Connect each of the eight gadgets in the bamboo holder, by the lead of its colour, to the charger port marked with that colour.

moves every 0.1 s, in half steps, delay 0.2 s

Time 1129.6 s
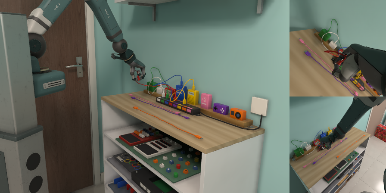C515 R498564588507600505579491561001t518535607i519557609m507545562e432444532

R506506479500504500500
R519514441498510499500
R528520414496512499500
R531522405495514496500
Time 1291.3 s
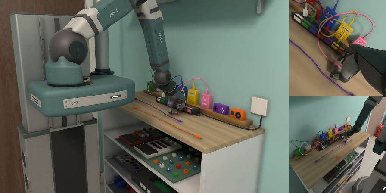C515 R543595537496599513584496553011t518529606i517565607m506544574e497464488

hold
hold
hold
R497500498497502505500
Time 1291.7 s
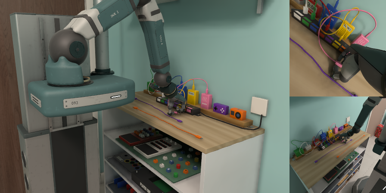C515 R543597537496599513584497553011t518529606i517565607m506544574e497465489

R493500496493502510500
R493498496491502513500
R493498496490502512500
R492498495491502511500
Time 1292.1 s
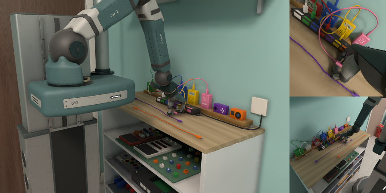C515 R541597536490599509585504552011t518529606i517565607m506544574e497464488

R492496495491502511500
R493496496491502511500
R493498496492502509500
R492498495492502509500
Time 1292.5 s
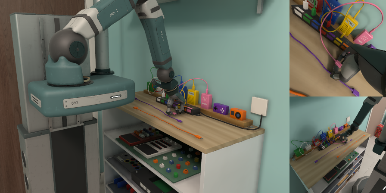C515 R540596535481598503585515551011t518529606i517565607m506544574e496463488

R493498496492502509500
R497498498
R498500499499500502500
hold
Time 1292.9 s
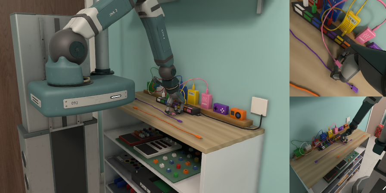C515 R538596534476597498584522549011t518529606i517565607m506544574e496463488

hold
hold
hold
R500500500504508501500
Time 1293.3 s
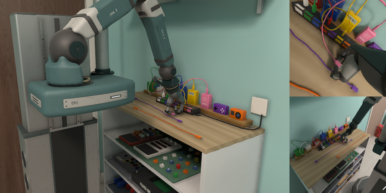C515 R538596534476597498584522549011t518529606i517565607m506544574e496463488

R501502498510516499500
R501502498513518499500
R501502498513518499500
R501502498512518500500
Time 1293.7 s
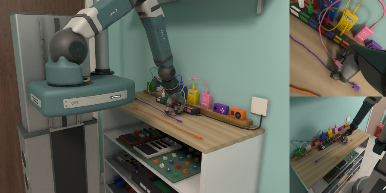C515 R538596534476597506589519542011t518529606i518565607m506544574e496463487

R503502499513518499500
R503504499514518500500
R501504498512516500500i500500501
R501502498507510500500
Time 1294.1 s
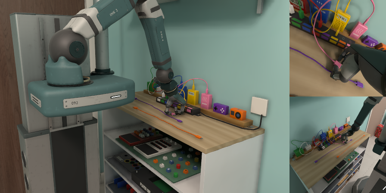C515 R539597534478596519594515532011t518529606i518565607m506544574e497463487

Ri499501501
Ri499502501
hold
hold
Rt500504501i501496501
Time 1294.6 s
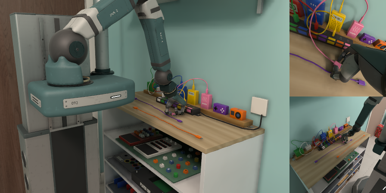C515 R539597534479595523595514528011t518529606i518564607m506544574e497463487

hold
Rt500504500
R497502501t500503500i500495500
Rt500499499i500499499
Rt500501498i500497498m500500499
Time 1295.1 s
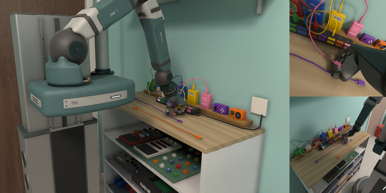C515 R539597534479595523595514528005t518532607i519561608m506544574e497463487

Rt501504497i501495497m500500497
Rt501506497
Rt500505498m500500497
Rt499503499i500497499m500500497
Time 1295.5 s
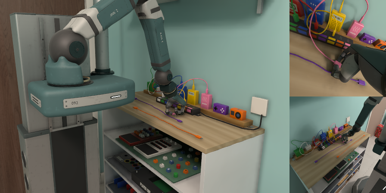C515 R539597534479595523595514528004t518532606i519560607m506544572e497463487

Rt499502500i500497500m500500497
Rm500500497
Rt500502499i500496499m500500497
R500498500t501504498i501495498m500500497
